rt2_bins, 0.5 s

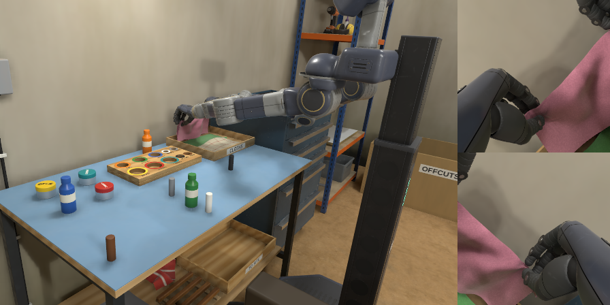R 804 -166 118, 57 0 -82, 80 24 55, 0, tips 17 38 122, 21 56 124, 4 46 126, -12 47 121, -28 88 110. L 800 7 104, 57 -1 -82, -79 24 -56, 0, tips 16 -40 123, 21 -54 125, 4 -52 125, -12 -47 122, -27 -49 110. Base. Camera -237 1110 501, 53 -78 -33, -81 -58 7

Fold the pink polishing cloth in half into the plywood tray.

0 116 128 117 128 130 128 255 128 128 128 128 128 128 128 128 128 128 128 128 128 128 128 118 128 117 128 131 128 255 128 128 128 128 128 128 128 128 128 128 128 128 128 128 128 128 128 128
